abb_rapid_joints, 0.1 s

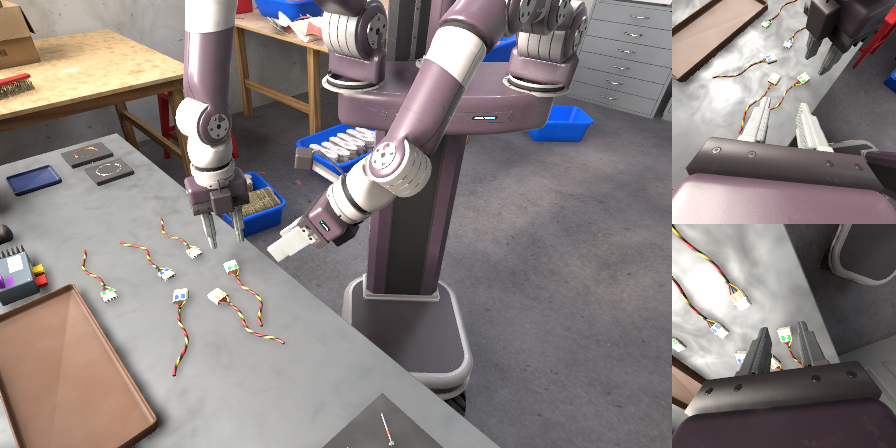R joints 38 44 11 109 0 16 -64, 353 -417 58, 0 0 -100, -45 90 0, 38. L joints -38 65 4 67 72 42 54, 446 -292 120, -11 -73 -68, -96 25 -11, 38. Torso joints 733. Camera 967 -195 542, -81 -3 -59, -4 100 1
T_ROB_R: MoveAbsJ [37.8,43.9,11.2,108.7,-0.4,16.1,-63.8], vmax, fine, tool0;
T_ROB_R: g_MoveTo 38.1;
T_ROB_L: MoveAbsJ [-37.8,65.3,4.2,66.9,72.0,42.3,54.5], vmax, fine, tool0;
T_ROB_L: g_MoveTo 38.3;
Set_torso [732.9];

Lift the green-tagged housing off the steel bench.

T_ROB_R: MoveAbsJ [37.1,45.7,11.3,106.9,0.8,15.8,-66.8], vmax, fine, tool0;
T_ROB_L: MoveAbsJ [-40.7,69.1,5.2,62.4,87.1,38.8,55.2], vmax, fine, tool0;
